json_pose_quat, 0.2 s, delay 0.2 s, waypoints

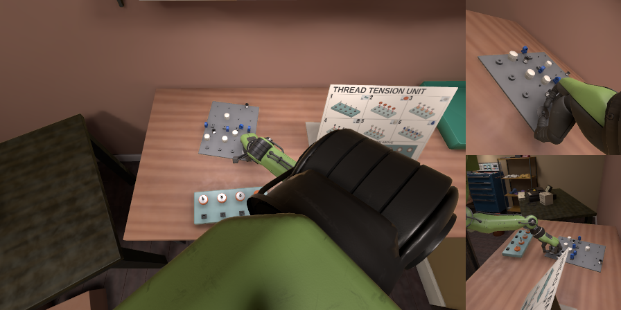R 389 -355 10, 0 0 -100, 87 -49 0, 12, tips 17 27 106, 17 65 108, 6 43 68, -10 40 60. Base. Head -40 62. Camera 99 -41 785, 36 -30 -88, -64 -77 0
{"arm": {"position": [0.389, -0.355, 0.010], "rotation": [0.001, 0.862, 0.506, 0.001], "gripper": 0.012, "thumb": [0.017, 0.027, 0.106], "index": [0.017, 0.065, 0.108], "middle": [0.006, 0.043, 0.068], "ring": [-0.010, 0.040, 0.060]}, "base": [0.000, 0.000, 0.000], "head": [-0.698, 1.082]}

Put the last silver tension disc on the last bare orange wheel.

{"arm": {"position": [0.389, -0.355, 0.015], "rotation": [-0.001, 0.865, 0.501, 0.000], "gripper": 0.000, "thumb": [0.017, 0.030, 0.105], "index": [0.018, 0.062, 0.107], "middle": [0.006, 0.044, 0.065], "ring": [-0.010, 0.041, 0.058]}, "head": [-0.683, 1.082]}
